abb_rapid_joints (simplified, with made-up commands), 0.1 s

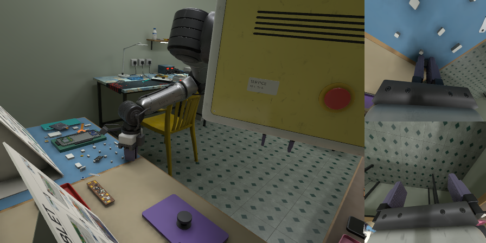R joints 81 18 -116 99 -104 64 -94, 446 -35 907, 0 0 -100, 0 -100 0, 94. L joints 69 6 136 129 -45 -74 -51, 119 465 862, -1 0 -100, 99 16 -1, 10. Torso joints 445. Base. Camera -499 28 1310, 87 34 -37, 40 -91 9
T_ROB_R: MoveAbsJ [80.9,17.6,-115.7,98.6,-104.2,63.7,-93.7], v10, fine, tool0;
T_ROB_R: g_MoveTo 94.0;
T_ROB_L: MoveAbsJ [68.7,6.0,136.1,128.5,-44.7,-73.6,-51.0], v10, fine, tool0;
T_ROB_L: g_MoveTo 10.1;
Set_torso [445.4];
Set_base [0.0,0.0,0.0];

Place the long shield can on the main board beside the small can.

T_ROB_R: MoveAbsJ [80.9,17.6,-115.6,98.5,-104.2,63.7,-93.8], v10, fine, tool0;
T_ROB_L: MoveAbsJ [69.9,5.0,135.7,127.4,-45.3,-72.0,-49.3], v100, fine, tool0;
T_ROB_L: g_MoveTo 11.0;
Set_base [0.1,0.1,0.0];
